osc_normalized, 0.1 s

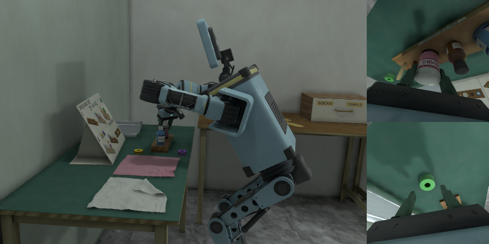R 582 -282 850, -1 31 -95, -100 0 1, 62. L 478 -16 867, 34 -20 -92, 50 87 -1, 52. Base. Camera -195 1658 1316, 31 -93 -22, -95 -32 3

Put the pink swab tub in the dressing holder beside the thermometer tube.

[0.002, 0.000, -0.005, 0.000, 0.000, 0.000, -0.13, 0.000, 0.000, 0.000, 0.000, 0.000, 0.000, 0.22, 0.000, 0.000, 0.000]
